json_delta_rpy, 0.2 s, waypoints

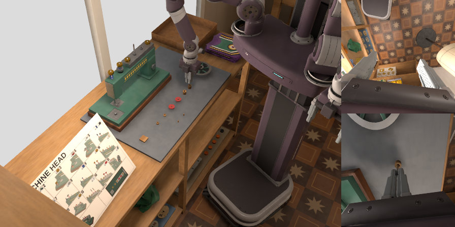R 218 -365 73, 1 0 -100, -34 94 -1, 4. L 294 358 432, 0 0 -100, 0 100 0, 94. Base. Camera 1072 623 1230, -41 -55 -73, -80 60 -1

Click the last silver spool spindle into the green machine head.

{"right": {"position": {"x": 8.5, "y": -5.9, "z": 31.3}, "rotation": {"roll": -0.1, "pitch": -0.1, "yaw": 0.0}, "grip": 0.00}, "left": {"position": {"x": -0.2, "y": 0.3, "z": 0.0}}, "base": {"forward": 0.1, "left": 0.0, "turn_left": 0.0}}
